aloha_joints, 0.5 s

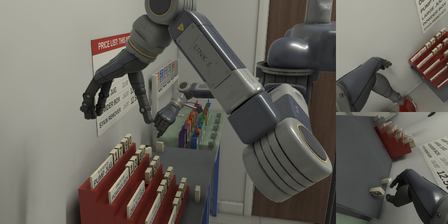R joints 47 60 -65 43 105 -76 -123, 608 -289 84, 44 18 -88, -12 98 14, 10, tips 15 29 124, 15 65 126, 6 43 74, -10 40 66, -22 39 60. L joints 92 88 -44 104 92 -99 11, 373 417 411, 0 0 -100, -100 0 0, 96, tips 15 12 123, 21 -106 124, 4 -106 125, -13 -107 122, -28 -104 102. Torso joints 634. Base. Camera 44 961 610, 37 -88 -30, -92 -39 0
[1.610, 1.540, -0.772, 1.811, 1.608, -1.722, 0.195, 1.00, 0.015, 0.012, 0.123, 0.021, -0.106, 0.124, 0.004, -0.106, 0.125, -0.013, -0.107, 0.122, -0.028, -0.104, 0.102, 0.819, 1.053, -1.135, 0.752, 1.831, -1.328, -2.145, 0.11, 0.015, 0.029, 0.124, 0.015, 0.065, 0.126, 0.006, 0.043, 0.074, -0.010, 0.040, 0.066, -0.022, 0.039, 0.060, 0.634, 0.000, 0.000, 0.000]

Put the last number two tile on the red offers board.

[1.610, 1.540, -0.772, 1.811, 1.608, -1.722, 0.195, 1.00, 0.015, 0.012, 0.123, 0.021, -0.106, 0.124, 0.004, -0.106, 0.125, -0.013, -0.107, 0.122, -0.028, -0.104, 0.102, 0.818, 1.048, -1.144, 0.750, 1.832, -1.311, -2.145, 0.11, 0.015, 0.029, 0.125, 0.015, 0.064, 0.126, 0.006, 0.043, 0.074, -0.010, 0.040, 0.065, -0.021, 0.039, 0.059, 0.635, 0.000, 0.000, 0.000]
